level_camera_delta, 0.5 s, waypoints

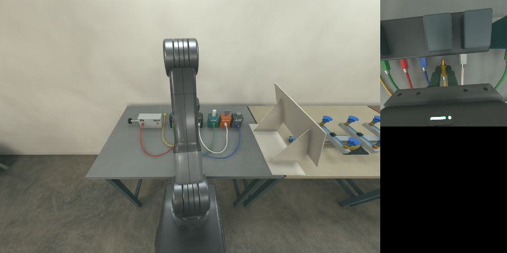R 18 650 651, 0 98 17, 100 0 0, 16. Base. Head 0 45. Camera 707, 0 71 71, 100 0 0

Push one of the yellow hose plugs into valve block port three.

R501499523500500500485 B500500500
